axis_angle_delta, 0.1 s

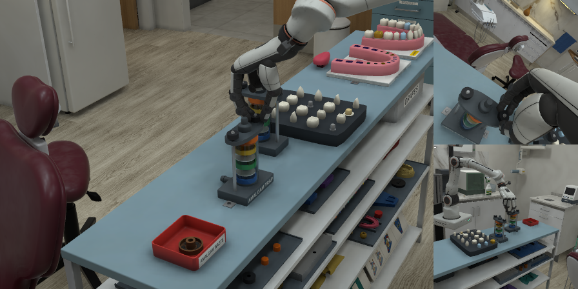R 675 -31 178, 0 1 -100, 90 -43 0, 14, tips 13 50 175, 35 83 177, 9 88 177, -14 58 83, -30 58 75. Base. Camera 558 1310 802, 14 -88 -46, -99 -13 -5

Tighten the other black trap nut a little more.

position: 0.1 -0.2 0.0; rotation: -0.05 0.04 -1.00 17.0; gripper: 0.0; thumb: 1.5 3.2 -1.3; index: -0.4 -1.3 -0.5; middle: -0.1 -1.7 -0.7; ring: -0.1 0.1 -0.3; little: 0.0 0.1 -0.2
base: 0.0 0.0 0.0
